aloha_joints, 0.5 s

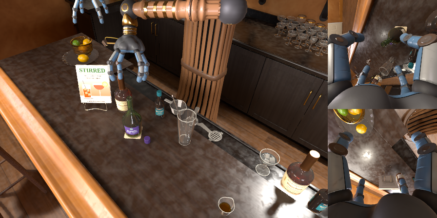R joints -40 105 74 114 69 98 13, 569 -381 378, 0 0 -100, 0 100 0, 195, tips 0 -110 179, 109 0 179, 0 109 179, -109 0 179. L joints 39 108 -93 107 76 -93 153, 755 213 317, 40 36 -85, -1 -92 -39, 135, tips 0 77 179, 78 0 179, 0 -77 179, -78 0 179. Torso joints 486. Camera 1240 927 908, -51 -52 -68, -71 70 0
[0.675, 1.892, -1.617, 1.870, 1.330, -1.625, 2.672, 0.69, 0.000, 0.077, 0.179, 0.078, 0.000, 0.179, 0.000, -0.077, 0.179, -0.078, 0.000, 0.179, -0.705, 1.840, 1.294, 1.987, 1.213, 1.703, 0.227, 1.00, 0.000, -0.110, 0.179, 0.109, 0.000, 0.179, 0.000, 0.109, 0.179, -0.109, 0.000, 0.179, 0.486]

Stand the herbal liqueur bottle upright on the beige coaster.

done
